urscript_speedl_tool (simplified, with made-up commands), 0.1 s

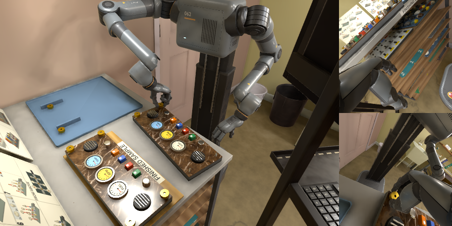R -35 604 879, 0 100 -1, 85 1 52, 18, tips 16 30 123, 25 64 125, 6 64 124, -13 42 57. L 273 751 802, 0 100 0, 91 0 41, 80, tips 17 2 123, 28 -94 124, 6 -95 125, -17 -96 121. Base. Camera 1533, 1 60 80, 100 -1 0

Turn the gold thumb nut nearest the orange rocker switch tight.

right: speedl(in_tool([-0.003, -0.002, -0.004, 0.00, -0.03, 1.89]), a=5)
right: rq_move(247)
right: set_thumb([0.000, 0.000, 0.000])
right: set_index([0.000, 0.000, 0.000])
right: set_middle([0.000, 0.000, 0.000])
right: set_ring([0.000, 0.000, 0.000])
left: speedl(in_tool([0.000, 0.000, 0.000, 0.00, 0.00, 0.00]), a=5)
left: rq_move(42)
left: set_thumb([0.000, 0.000, 0.000])
left: set_index([0.000, 0.000, 0.000])
left: set_middle([0.000, 0.000, 0.000])
left: set_ring([0.000, 0.000, 0.000])
set_base([0.000, 0.000, 0.00])
